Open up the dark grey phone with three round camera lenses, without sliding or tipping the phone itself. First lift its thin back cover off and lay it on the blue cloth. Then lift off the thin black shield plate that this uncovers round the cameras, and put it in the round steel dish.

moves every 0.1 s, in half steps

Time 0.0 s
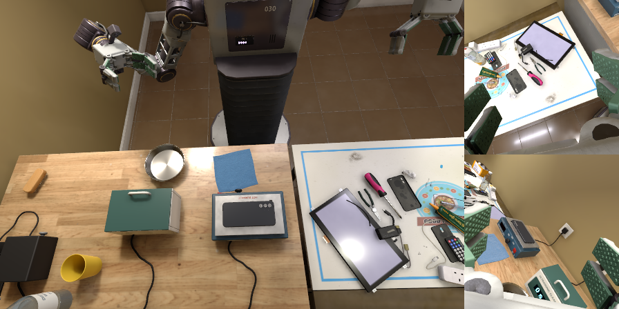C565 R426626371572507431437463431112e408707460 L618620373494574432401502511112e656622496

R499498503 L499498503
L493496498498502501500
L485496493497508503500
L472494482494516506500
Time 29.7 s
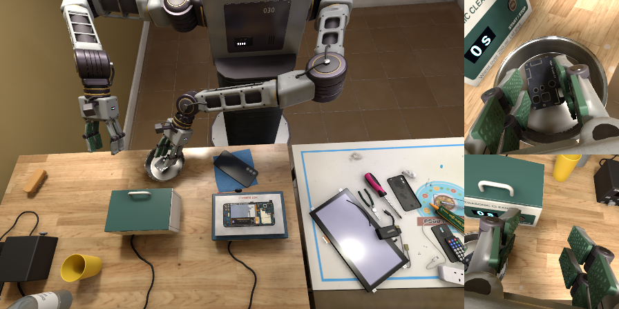C565 R396652330489571430401500516060e364624462 L430691337448571452431498572042e559629367

L503532501
L503524501
L503514501
L503506501
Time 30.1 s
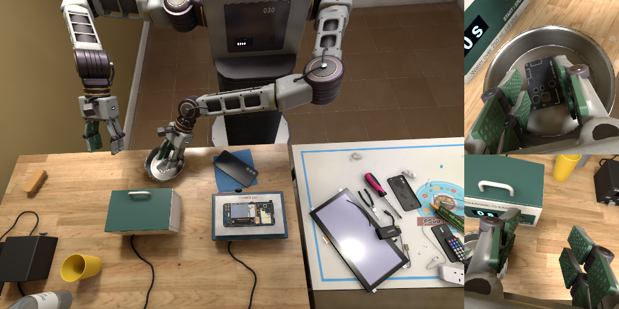C565 R396652330489571430401500516060e364624462 L430697337448570452431498572042e559632367

hold
hold
hold
L503502501502500499515
L503498501
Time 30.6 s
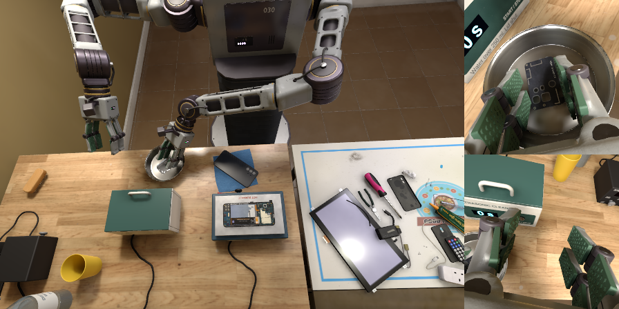C565 R396652330489571430401500516060e364624462 L430697337449571452431499572043e558632367

hold
L502494499
L503488501
L503476503
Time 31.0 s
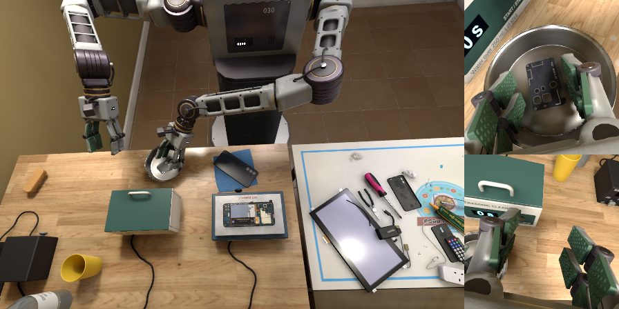C565 R396652330489571430401500516060e364624462 L430696337449571452431498572057e558631367

L501460504
L504448505498500501506
L510440511
L519432518500500500510
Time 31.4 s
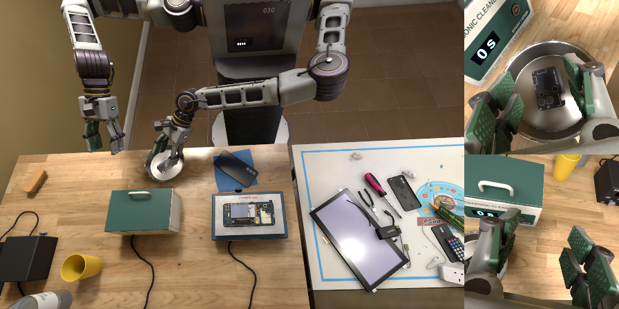C565 R396652330489571430401500516060e364624463 L431688337448571452431499572061e561627367

L532428531
L545424541500500500505
L549420548
L552420549e548450502
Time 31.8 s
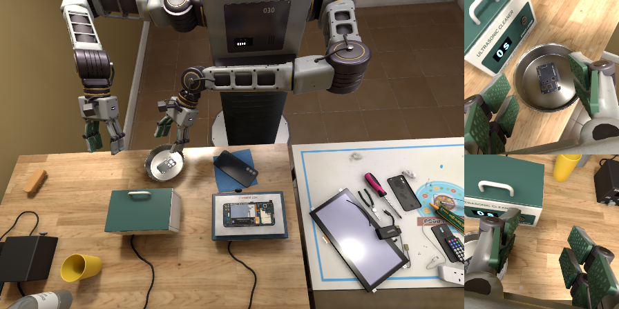C565 R396652330489571430401500516060e364624463 L440670346448570452431499572072e570618366

L551424547500500500503
L546430545
L536448536502500499500
L523466523
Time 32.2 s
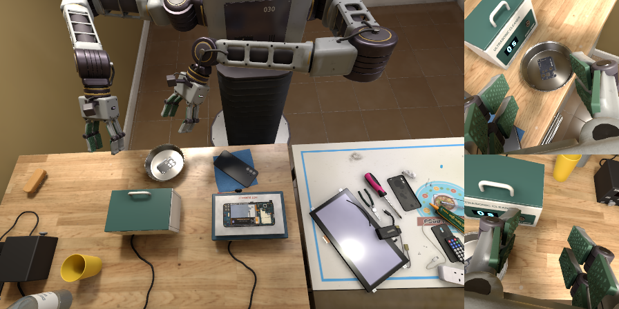C565 R396652330489571430401500516060e364623463 L448657354448570452431498572075e579609367

L511480513
hold
hold
L503498501
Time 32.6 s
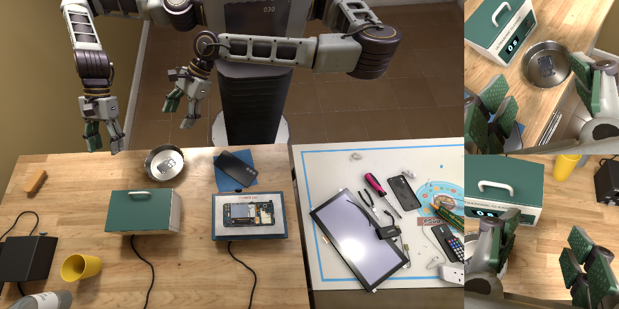C565 R396652330489571430401500516060e364623463 L450654356448571452431498572075e580608367

hold
hold
hold
hold
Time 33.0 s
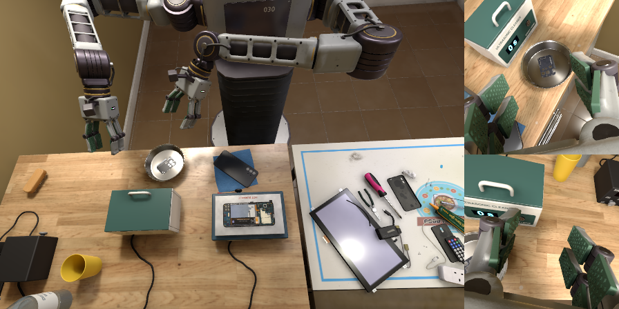C565 R396652330489571430401500516060e364623463 L450654356448571452431498572075e580608367

hold
hold
hold
hold
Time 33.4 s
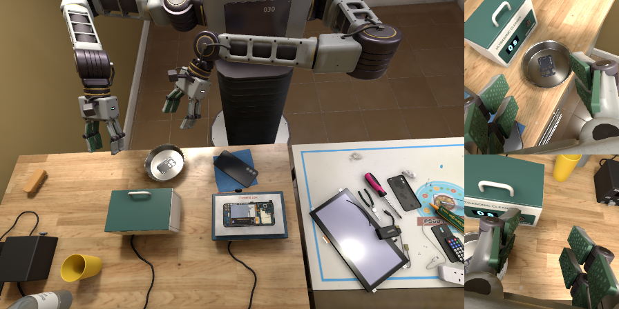C565 R396652330489571430401500516060e364623463 L450654356448571452431498572075e580608367

done
